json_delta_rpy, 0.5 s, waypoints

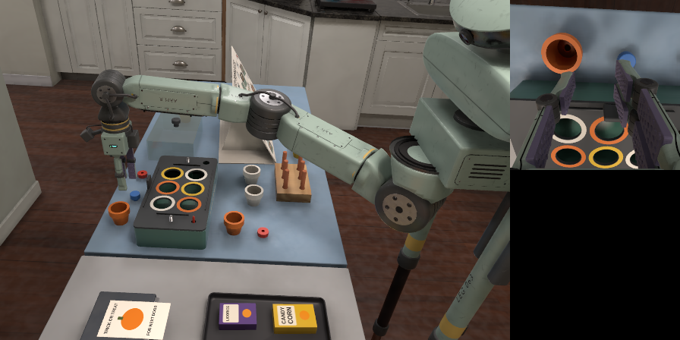R 875 -194 109, -1 0 -100, 5 -100 0, 42. Base. Camera 555 637 710, -1 -83 -55, -100 -2 5

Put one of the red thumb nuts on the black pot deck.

{"arm": {"position": {"x": 0.8, "y": -1.4, "z": -0.3}, "rotation": {"roll": 0.0, "pitch": 0.0, "yaw": -0.2}}, "base": {"forward": 2.3, "left": -67.5, "turn_left": 0.0}}
